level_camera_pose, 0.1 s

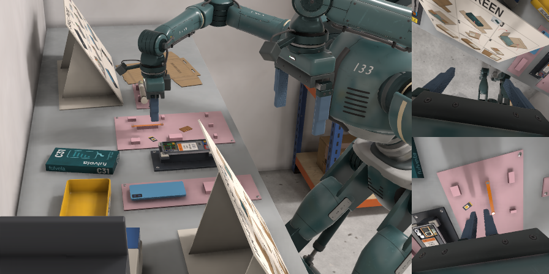R -125 729 1500, 0 100 1, -18 -1 98, 16. L 173 457 959, 0 100 0, -43 0 90, 110. Base. Camera 1570, 1 47 88, 100 -2 0
R469682625500600501482499598016 L543614490500600500457500590110 B500500500

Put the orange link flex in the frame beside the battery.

R465685631500600502482498598016
